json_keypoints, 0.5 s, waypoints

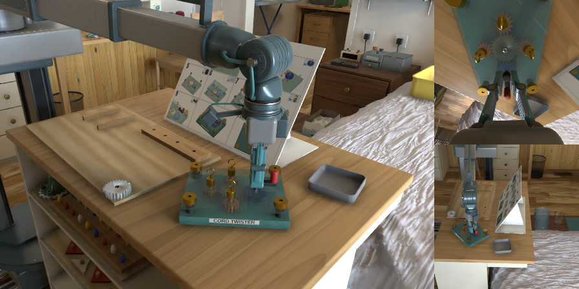R 991 102 65, 0 0 -100, -63 77 0, 15. Base. Camera 1342 -390 430, -61 66 -44, 73 69 2
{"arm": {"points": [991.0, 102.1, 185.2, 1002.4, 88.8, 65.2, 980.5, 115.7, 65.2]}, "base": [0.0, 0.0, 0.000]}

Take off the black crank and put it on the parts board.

{"arm": {"points": [989.4, 101.7, 196.8, 995.9, 93.4, 76.8, 986.4, 111.0, 76.8]}, "base": [0.0, -0.2, 0.000]}
